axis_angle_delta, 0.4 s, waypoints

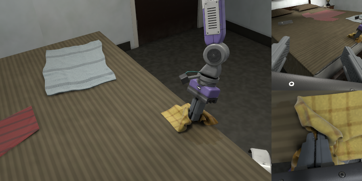R 133 -502 18, 28 -25 -93, -68 -73 -1, 6. L 417 68 289, 7 -99 -7, -97 -5 -25, 94. Camera 870 -423 637, -77 -29 -56, -29 95 -9

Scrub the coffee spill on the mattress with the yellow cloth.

right position: -0.9 -0.9 -0.3; rotation: -0.52 0.75 -0.41 0.5; gripper: 0.7
left position: 0.0 -0.1 0.0; rotation: 0.92 0.09 0.37 0.1
